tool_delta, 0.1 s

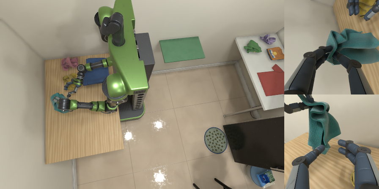R -553 1335 419, -74 25 -63, -65 0 76, 34, tips 0 -26 146, 12 24 147, -12 24 146. L -589 1233 311, -75 50 43, 43 87 -25, 0, tips 0 7 146, 12 -5 147, -12 -8 148. Base. Camera 1524, 8 95 29, 100 -9 0

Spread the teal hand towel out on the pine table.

R497494518500500500501t500500500i500500500m500500500 L500500500t500467478i500526485m500529483 B500500500
